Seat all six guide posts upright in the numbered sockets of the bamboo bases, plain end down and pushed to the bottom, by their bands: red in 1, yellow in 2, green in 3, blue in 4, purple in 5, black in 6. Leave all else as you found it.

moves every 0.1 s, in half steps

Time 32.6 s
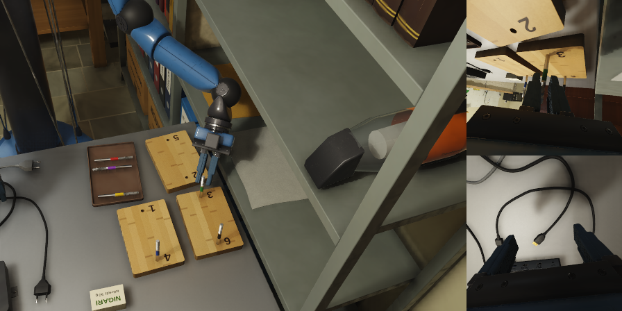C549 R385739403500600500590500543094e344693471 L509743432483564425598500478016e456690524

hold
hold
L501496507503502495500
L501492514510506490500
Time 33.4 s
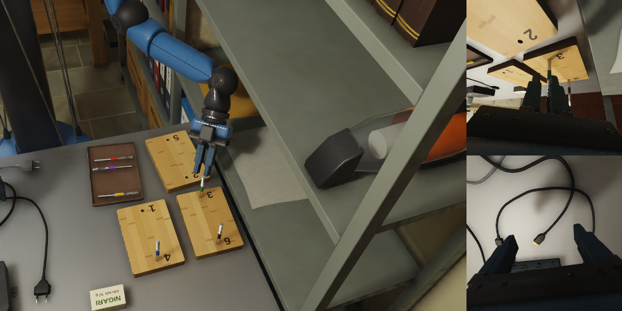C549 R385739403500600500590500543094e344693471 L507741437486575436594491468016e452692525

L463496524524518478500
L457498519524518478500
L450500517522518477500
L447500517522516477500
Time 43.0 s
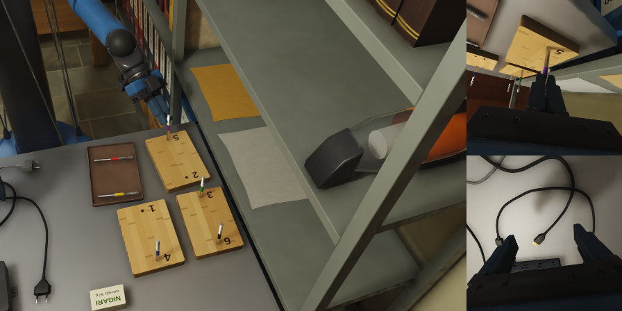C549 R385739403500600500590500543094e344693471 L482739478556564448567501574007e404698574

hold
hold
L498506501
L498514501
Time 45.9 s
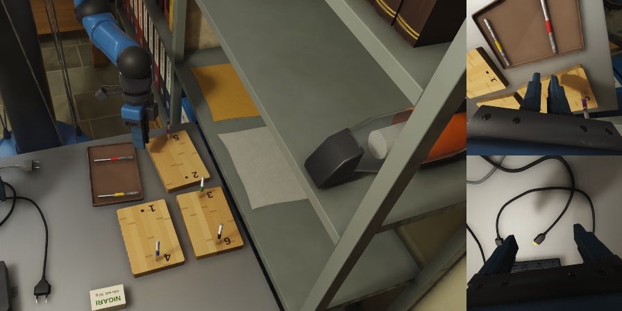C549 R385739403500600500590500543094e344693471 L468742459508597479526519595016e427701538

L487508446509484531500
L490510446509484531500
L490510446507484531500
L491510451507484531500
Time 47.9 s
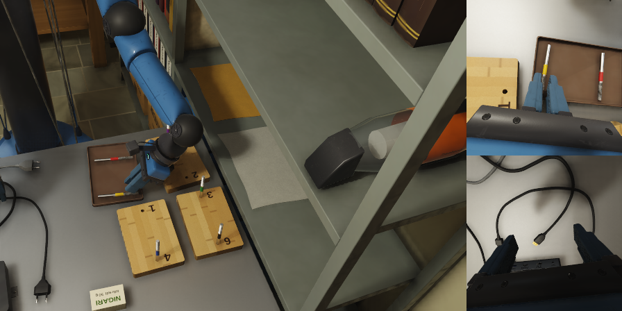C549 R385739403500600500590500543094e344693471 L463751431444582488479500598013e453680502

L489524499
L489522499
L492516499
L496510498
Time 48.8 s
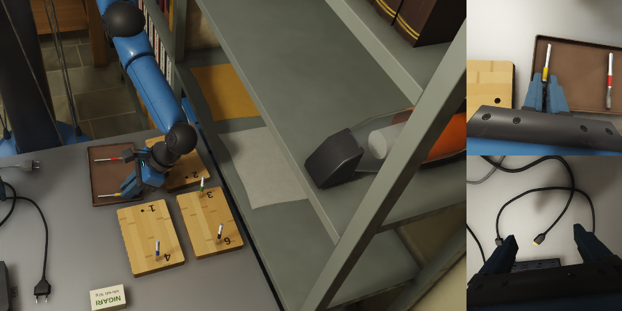C549 R385739403500600500590500543094e344693471 L460757431444582488480500598013e453678499

hold
hold
hold
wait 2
L500490500499502493500
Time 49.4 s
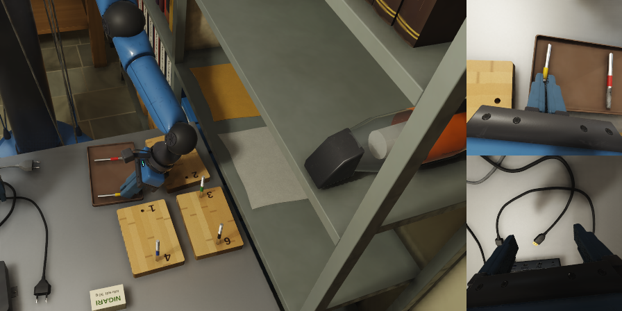C549 R385739403500600500590500543094e344693471 L460757431444582488480500598007e453678499

L501480502499504486500
L504470505500506477500
L508460507499508470500
L515460509497510467500
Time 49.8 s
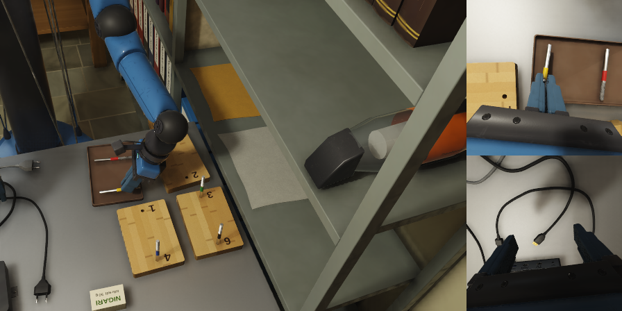C549 R385739403500600500590500543094e344693471 L462751431458590490484504599007e446685506

L519464511497510467500
L524470511498510466500
L530474512498510466500
L531474513498508466500
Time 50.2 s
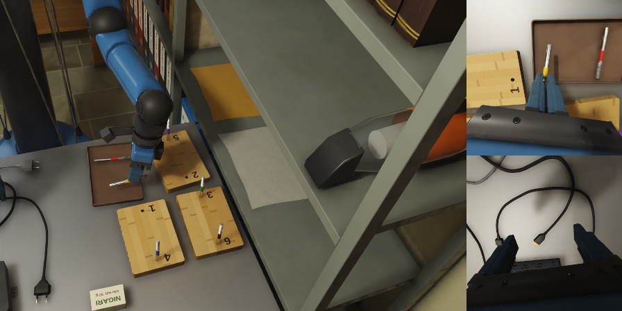C549 R385739403500600500590500543094e344693471 L467744434482598490494509599007e441690511

L532476515498508466500
L535480515498510466500
L538480516498510466500
L539482517498510466500
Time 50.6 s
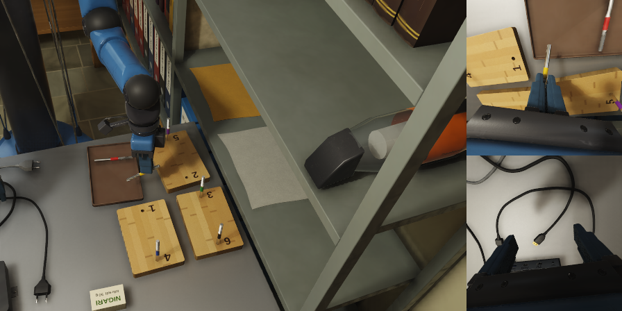C549 R385739403500600500590500543094e344693471 L474740437505599489502511599007e437693516

L541484516498510466500
L541486516498508466500
L538488516497508464500
L538490516497510464500
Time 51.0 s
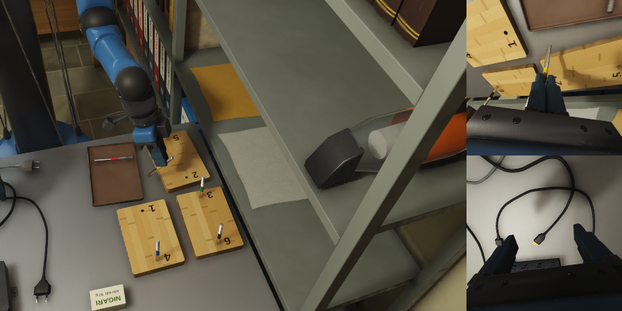C549 R385739403500600500590500543094e344693471 L483736440530594486512511599007e433696521

L538490516498510466500
L534492514498508466500
L533496512497508464500
L530500512497510464500
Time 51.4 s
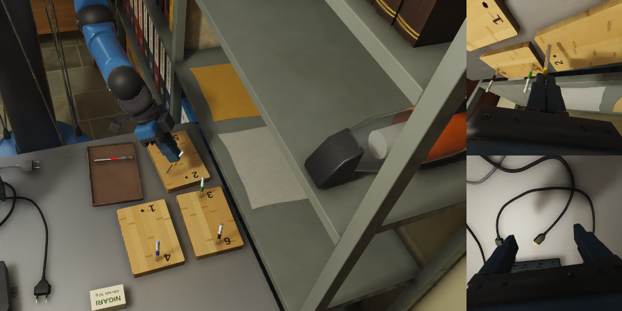C549 R385739403500600500590500543094e344693471 L492734444555581481523507597007e429699528

L526502510497510467500
L519504508496508470500
L514506504497508471500
L508506504500506477500
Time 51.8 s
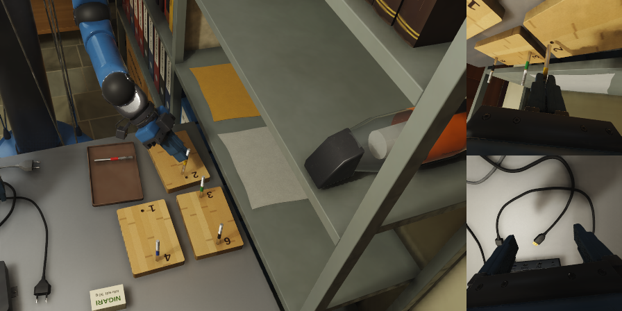C549 R385739403500600500590500543094e344693471 L497735445572565475531503595007e426701535

L505506503499504483500
L503506500498504488500
L500504500499502493500
hold
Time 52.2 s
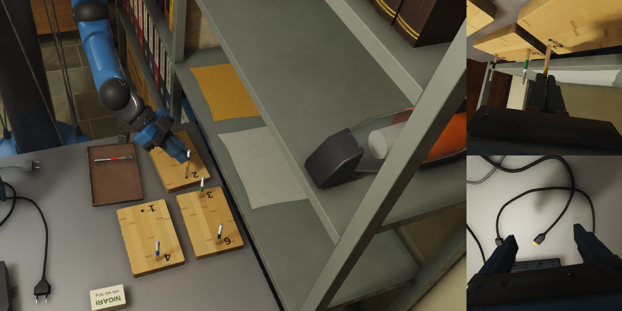C549 R385739403500600500590500543094e344693471 L498737446577558472534500594007e425701537

hold
hold
L500504500
L500508500
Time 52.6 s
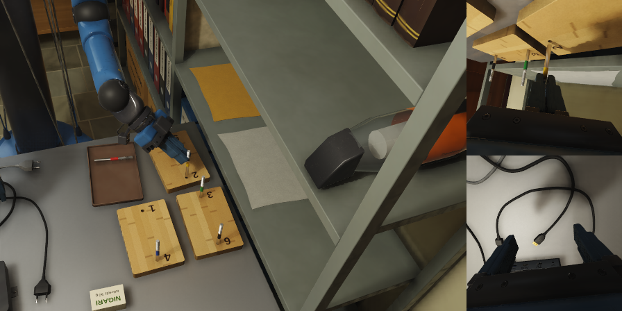C549 R385739403500600500590500543094e344693471 L497737446577558473534500594007e425701537

L501508502
L500508500
L498508501
L498506501
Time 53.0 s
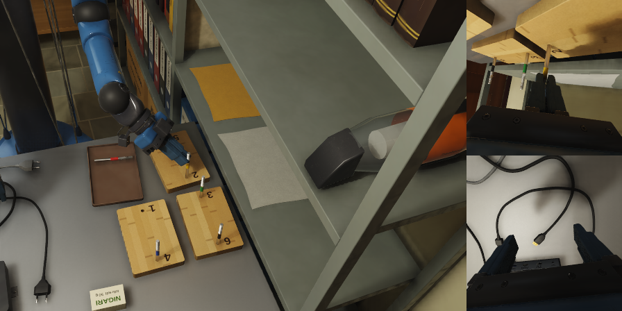C549 R385739403500600500590500543094e344693471 L497739446577558473534500594007e425701537

L500504500
hold
hold
L500506500
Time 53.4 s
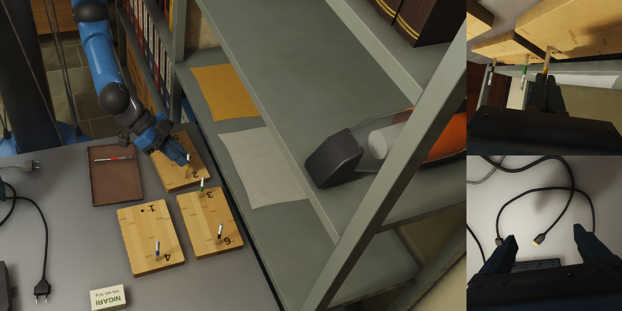C549 R385739403500600500590500543094e344693471 L498740446577558473534500594007e425701537

L498514501
L498516501
L500514500500500500510
L500506500500500500509
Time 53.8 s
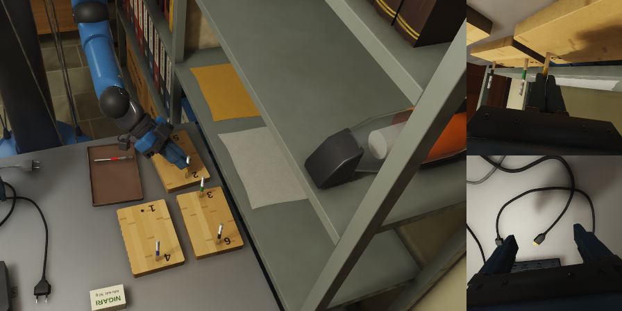C549 R385739403500600500590500543094e344693471 L498743446577557472534500594007e425701537

hold
hold
hold
hold
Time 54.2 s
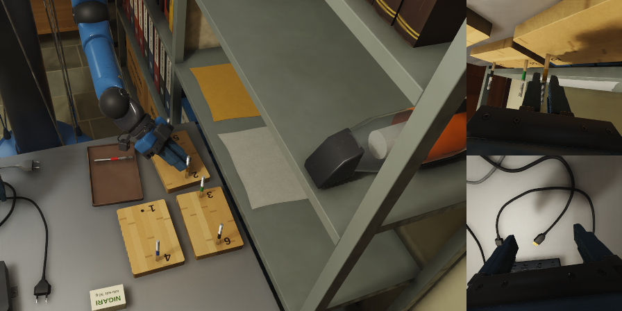C549 R385739403500600500590500543094e344693471 L497743446577557473534500594016e425701537

hold
hold
hold
L493496503501498507500
L482492507501496514500
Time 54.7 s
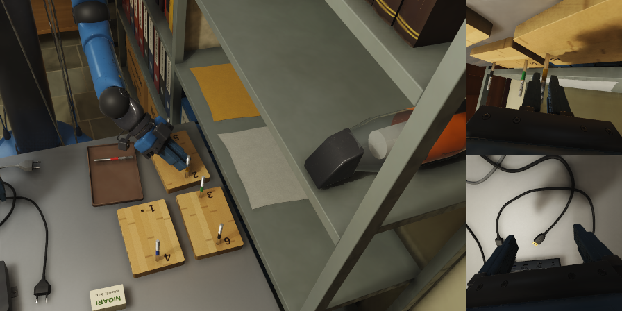C549 R385739403500600500590500543094e344693471 L497743446576559473533501594016e425701537

L469490509500494523500
L457488514501490530500
L454490516502490534500
L456494515503490536500
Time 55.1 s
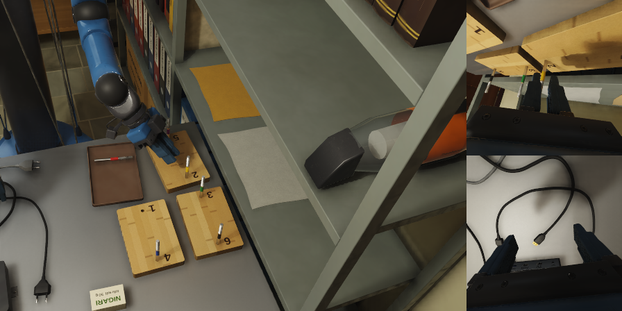C549 R385739403500600500590500543094e344693471 L488741449563574478526506596016e425701537

L457498514503488536500
L457502514503488536500
L458504515503490536500
L458504515502490534500
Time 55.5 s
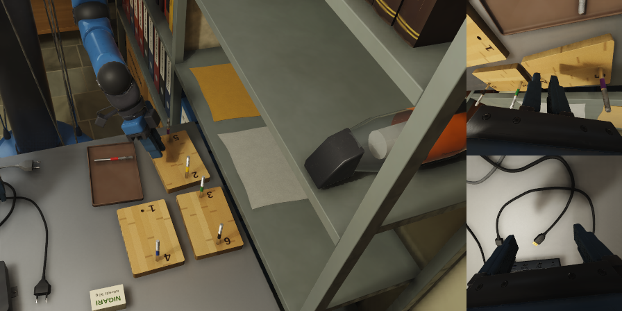C549 R385739403500600500590500543094e344693471 L479741452543589484516510598016e426701536

L458504515502488534500
L460506514503488536500
L462508513503490536500
L462510513503490536500
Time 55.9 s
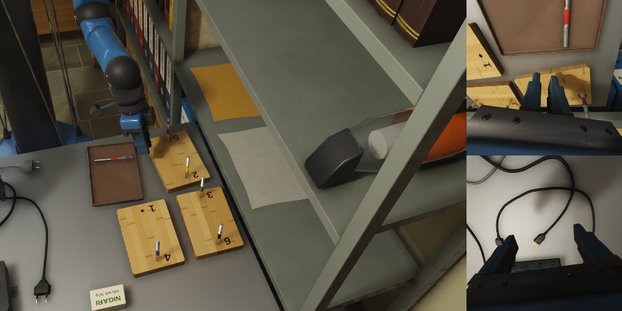C549 R385739403500600500590500543094e344693471 L470742455519598488505511599016e427700534

L464510513502488534500
L466512512502488534500
L468512511503490536500
L470512511503490536500
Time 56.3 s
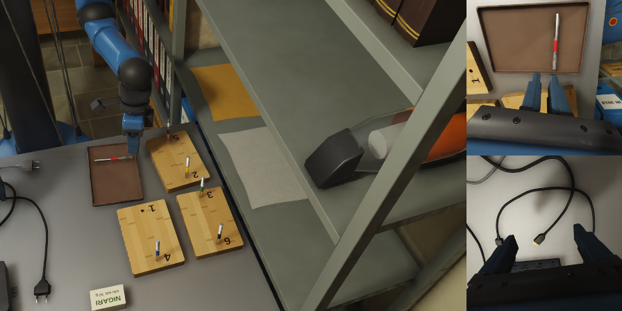C549 R385739403500600500590500543094e344693471 L462745458493599490494509599016e429700533

L475514510502490534500
L476514509502490534500
L482514507502490534500
L488514504502490532500
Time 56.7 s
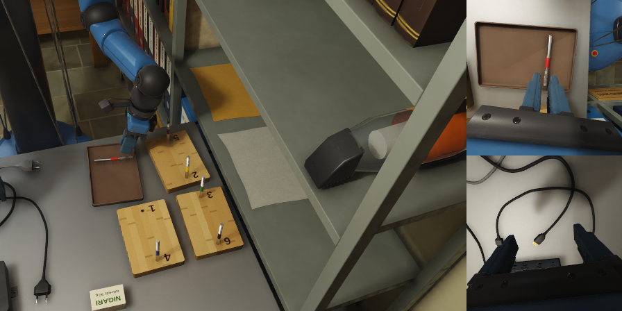C549 R385739403500600500590500543094e344693471 L457748460467594490484505599016e432699532

L493514503501490527500
L494512502501492520500
L498506501500496513500
L500504500499498508500
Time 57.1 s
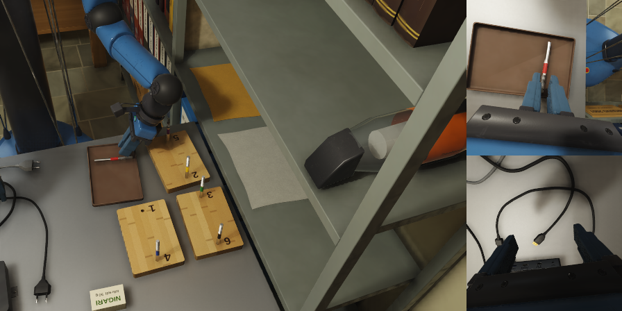C549 R385739403500600500590500543094e344693471 L456751460453588489478501598016e435699531

hold
L500500500501500502500
hold
hold
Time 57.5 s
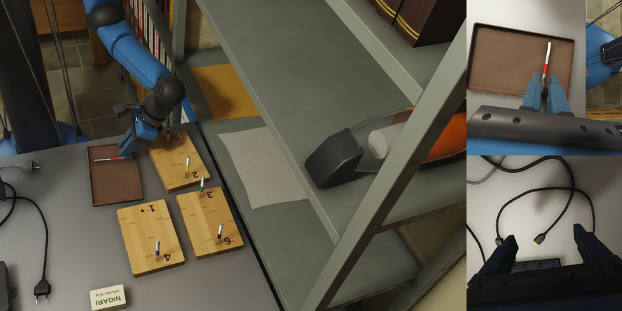C549 R385739403500600500590500543094e344693471 L456751460451586489477500597016e436698530

L496512501
L490522500
L489526499
L489522499
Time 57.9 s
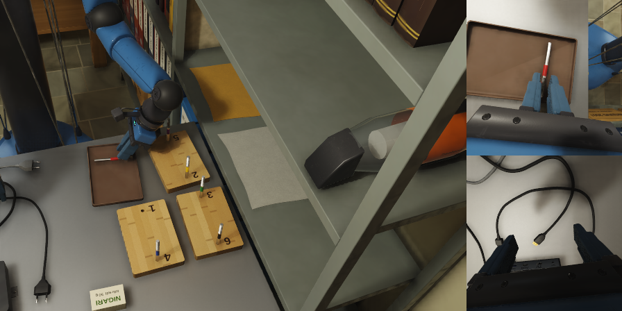C549 R385739403500600500590500543094e344693471 L454754460451586489477500597016e435699530

L492516499
L494510499
hold
hold
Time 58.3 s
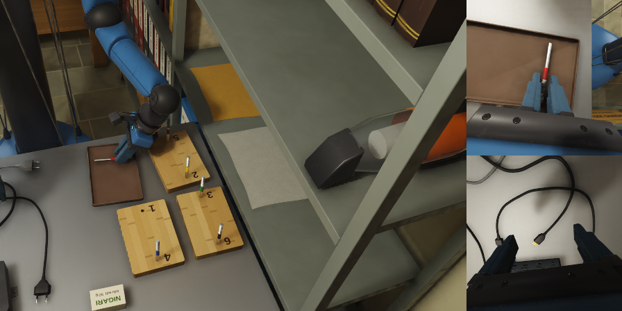C549 R385739403500600500590500543094e344693471 L453758459451587489478500597016e435699531

L500500500500500500484
hold
hold
hold
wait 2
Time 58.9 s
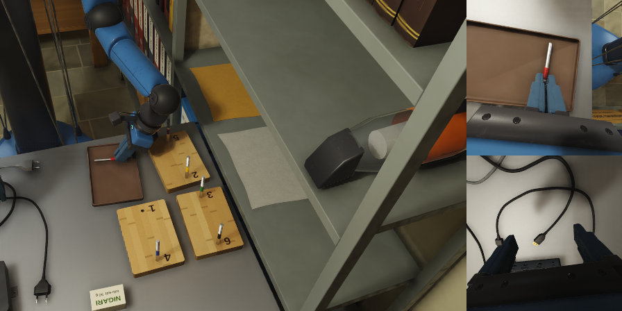C549 R385739403500600500590500543094e344693471 L453758459451587489478500597007e435699531

hold
hold
L500490500499504493500
L500480500497506484500
L501468494494510477500
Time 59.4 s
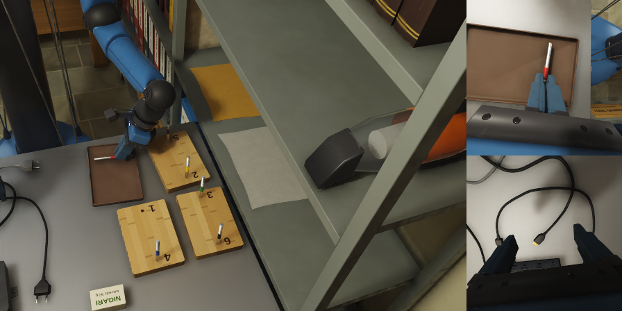C549 R385739403500600500590500543094e344693471 L453755459458590489481503598007e433699532

L503460488493514469500
L506460482494514467500
L508464475494514467500
L512470470494514467500
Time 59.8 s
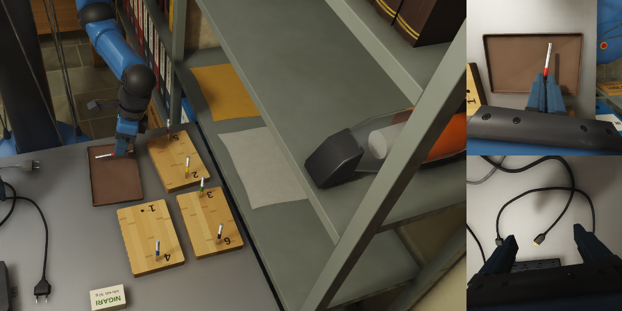C549 R385739403500600500590500543094e344693471 L454746455481597488494511599007e430700533

L515472465494514467500
L518474462494514467500
L517476461492514465500
L517478458491514466500
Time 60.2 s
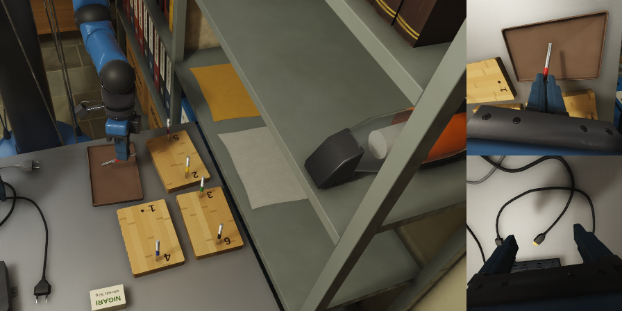C549 R385739403500600500590500543094e344693471 L458741446506598483509516598007e428699530

L519480457492514468500
L521482455494514467500
L521484455492514465500
L521486455492514465500
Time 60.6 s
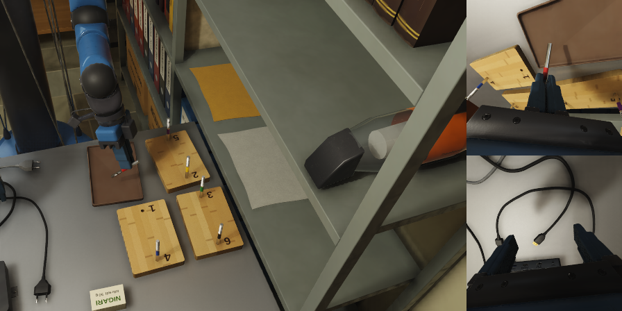C549 R385739403500600500590500543094e344693471 L462738437526594477522517596007e427698526

L521488455492514465500
L520488458492514465500
L520490458494514467500
L520492461492514468500
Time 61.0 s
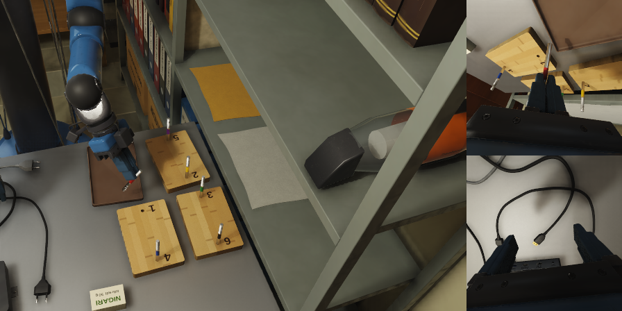C549 R385739403500600500590500543094e344693471 L467735427547583469536514592007e425698523

L518494465491514466500
L516498469492514465500
L513502474494514467500
L512506483493512469500
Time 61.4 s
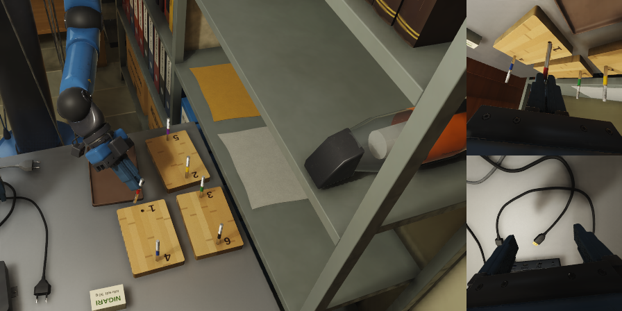C549 R385739403500600500590500543094e344693471 L471735419564565458550507586007e424698523

L510508487493512472500
L507506492494510477500
L503506498496508483500
L502506499498504488500
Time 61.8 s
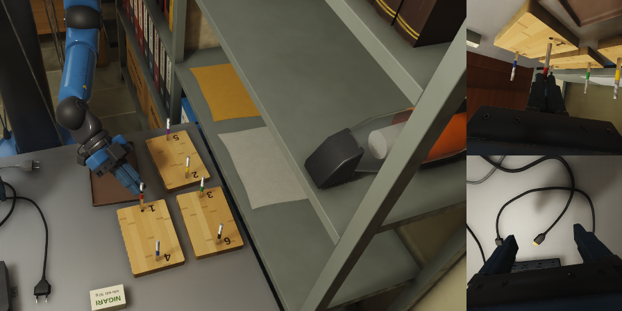C549 R385739403500600500590500543094e344693471 L472736418570553452556501583007e423699525

L500504500499502493500
L500500500499502496500
hold
hold
hold
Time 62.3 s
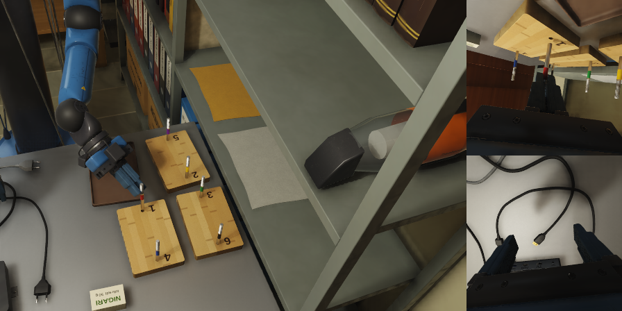C549 R385739403500600500590500543094e344693471 L472737418571550450557500582007e422699526

L498504501
L498508501
L500510500
L500508500
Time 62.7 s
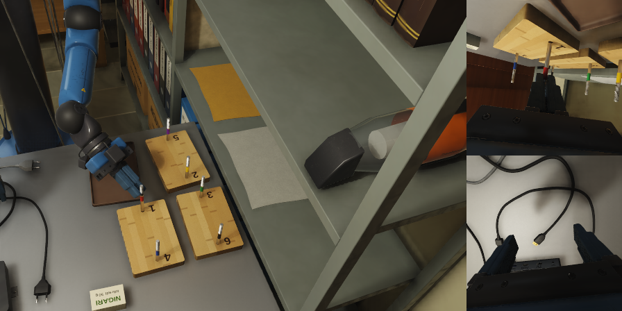C549 R385739403500600500590500543094e344693471 L472738418571550450557500582007e422699526

L501508502
L500508500
hold
hold
hold
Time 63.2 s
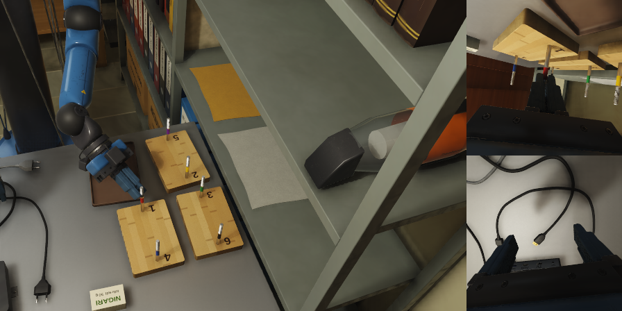C549 R385739403500600500590500543094e344693471 L472740418571550450557500582007e422699525

L498508501
L498514501
L500516500
L500512500500500500510
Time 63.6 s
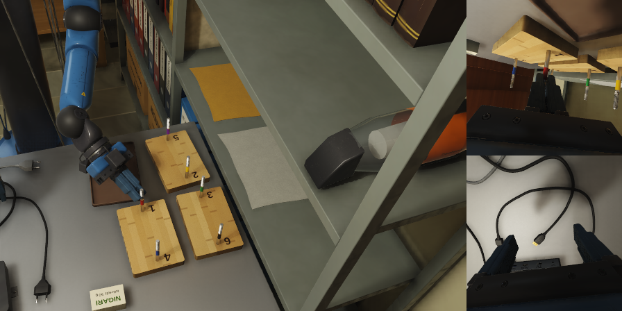C549 R385739403500600500590500543094e344693471 L472742418571550450557500582007e422698525

L500506500500500500509
hold
hold
hold
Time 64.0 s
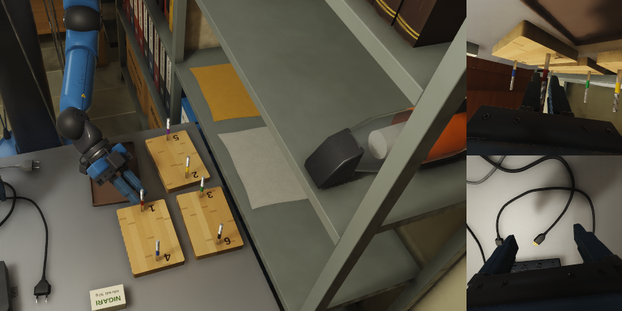C549 R385739403500600500591500543094e344693471 L472744418571550450557500582016e422698525

hold
hold
hold
hold
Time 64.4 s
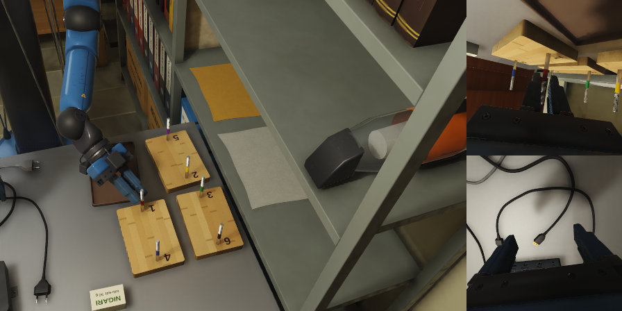C549 R385739403500600500591500543094e344693471 L472744418571550450557500582016e423698525

L489490509502498503540
L477478516504498505540
L468454521504498505540
L463434524504498505540
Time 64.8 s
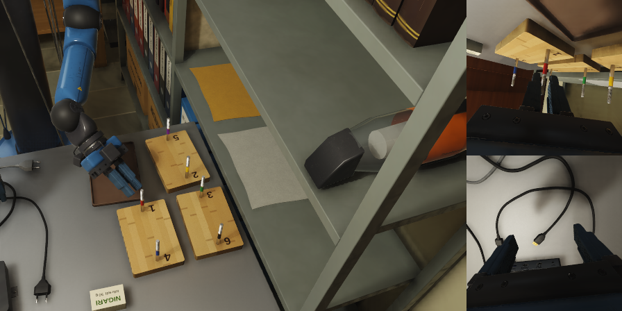C549 R385739403500600500590500543094e344693471 L469740420570553452557499582016e421699528

L464426526501500502540
L469430525499500498540
L474440518498500497540
L481454515496500495540
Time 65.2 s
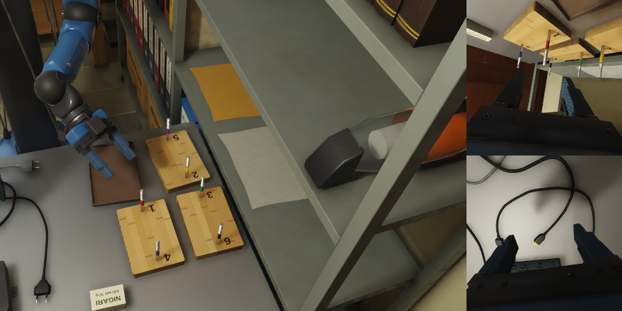C549 R385739403500600500590500543094e344693471 L461723426570553452557500582069e420701533

L486470511496502495500
L492482506
L497490502499500498500
hold
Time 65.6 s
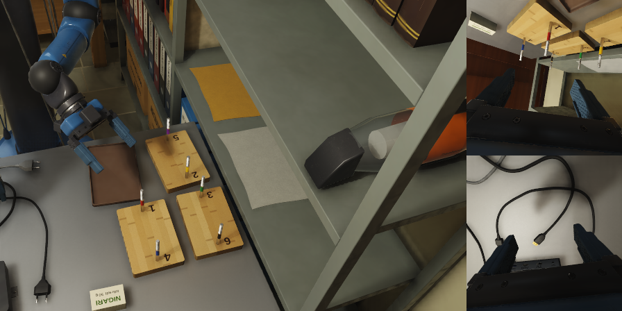C549 R385739403500600500590500543094e344693471 L459719427571551450557500582094e419701535

hold
hold
hold
hold
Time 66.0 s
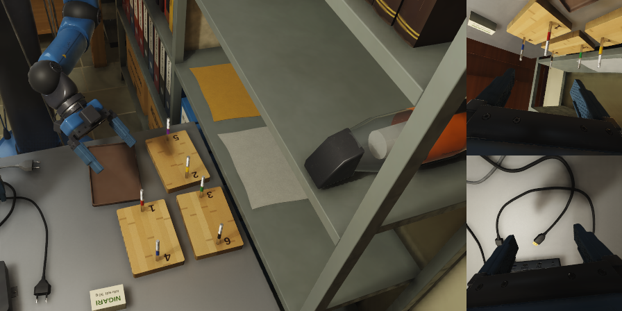C549 R385739403500600500590500543094e344693471 L459719427571550450557500582094e419701535

hold
hold
hold
hold
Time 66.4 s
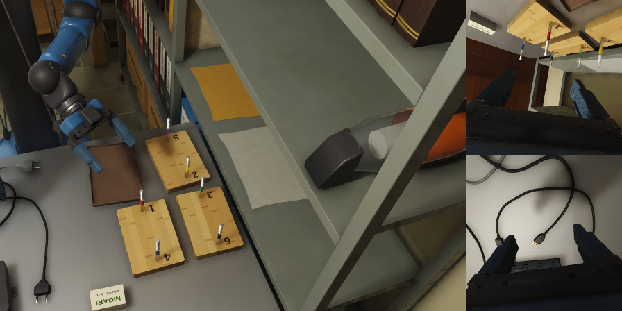C549 R385739403500600500590500543094e344693471 L459719427571550450557500582094e419701535

done
